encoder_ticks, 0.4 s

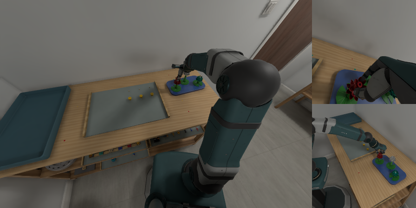R joints -6 17 102 23 16, 643 81 126, 2 17 -99, 99 -12 0, 14, tips 16 24 124, 16 62 126, 7 45 62. Torso joints 492. Camera 14 181 615, 60 6 -80, 10 -99 0
1985,2246,3204,2307,2230,14,16,24,124,16,62,126,7,45,62,492

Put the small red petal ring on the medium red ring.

1985,2254,3214,2289,2230,0,18,38,121,18,48,121,7,45,62,492
